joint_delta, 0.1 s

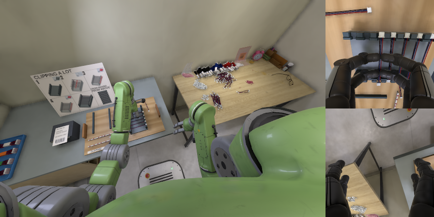R joints 5 -64 69 117 110 158 33, 282 -219 112, 9 -3 -100, 29 96 0, 126, tips 18 -79 144, 18 78 144, -18 78 144, -18 -78 144. L joints -16 0 47 68 115 154 134, 502 75 58, 0 0 -100, -100 -6 0, 0, tips 18 9 130, 18 -7 130, -18 -8 130, -18 8 131. Torso joints 684. Base. Camera 99 -18 717, 51 -14 -85, -25 -97 0

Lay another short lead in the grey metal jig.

R500500500499500500500500t500500500i500500500m500500500r500500500 L500506491502502498512501t500498499i500505497m500505497r500495497 B500500500
